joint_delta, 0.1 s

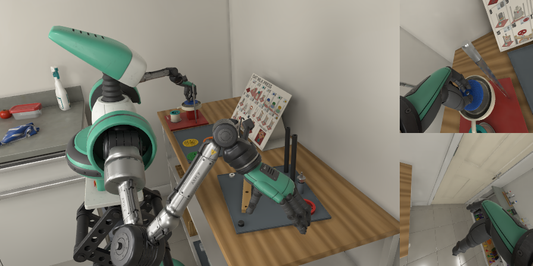R joints -6 62 58 117 53 -110 28, 334 -560 326, -1 0 -100, 77 -64 0, 96, tips 15 -12 123, 21 106 124, 4 106 125, -13 107 122, -28 104 102. L joints 51 82 -49 53 95 -47 -11, 463 731 132, 1 0 -100, -92 -39 -1, 13, tips 14 -31 124, 21 -59 126, 4 -60 126, -12 -53 122, -28 -56 110. Torso joints 268. Base. Camera 58 -1062 816, 21 87 -44, 96 -28 -8

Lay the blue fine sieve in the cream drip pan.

L494495499494503508496487t501484494i499511496m500506498l500500500
